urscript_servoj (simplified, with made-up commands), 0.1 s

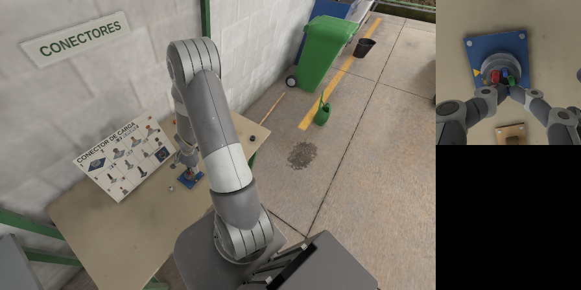R joints 12 42 6 125 -15 9 -4, 497 -43 81, 10 2 -100, 99 12 10, 0, tips 0 -13 175, 30 95 176, 0 10 178, -30 94 177. Torso joints 902. Base. Camera 1 115 943, 50 -34 -80, -57 -82 0
servoj([0.2066, 0.7293, 0.0965, 2.1894, -0.2670, 0.1582, -0.0731])
rq_move(254)
set_thumb([0.000, -0.013, 0.175])
set_index([0.030, 0.095, 0.176])
set_middle([0.000, 0.010, 0.178])
set_ring([-0.030, 0.094, 0.177])
set_torso([0.902])
set_base([0.000, 0.000, 0.0000])

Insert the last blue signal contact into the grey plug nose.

rq_move(255)
set_thumb([0.000, -0.014, 0.175])
set_middle([0.000, 0.011, 0.178])
set_base([0.000, 0.000, -0.0005])
